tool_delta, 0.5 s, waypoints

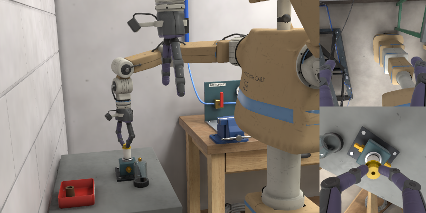R -155 464 1484, -1 100 -1, -65 0 76, 15, tips 0 -15 144, 0 17 146. L 22 124 800, 0 100 0, -18 0 98, 126, tips 0 75 146, 0 -74 147. Base. Camera 1457, -1 21 98, 100 4 0

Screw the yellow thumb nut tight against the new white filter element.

R495500500500499511485t500516493i500474487 L499501499500500500500 B500500500
